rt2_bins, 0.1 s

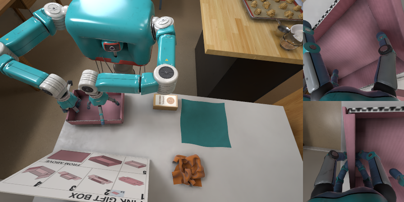R 453 -138 776, 1 -2 -100, 59 81 -1, 14, tips 0 -15 121, 12 0 120, 0 12 120, -14 0 120. L 430 15 805, 0 0 -100, -29 96 0, 126, tips 0 72 123, 99 0 106, 0 -73 123, -102 0 103. Base. Camera 726 267 1488, -47 -1 -88, -13 99 5

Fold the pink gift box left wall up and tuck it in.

0 128 128 128 128 128 128 255 128 128 128 128 128 128 128 128 128 128 128 128 128 128 128 128 128 128 0 128 128 128 127 128 128 128 128 128 129 128 128 128 128 128
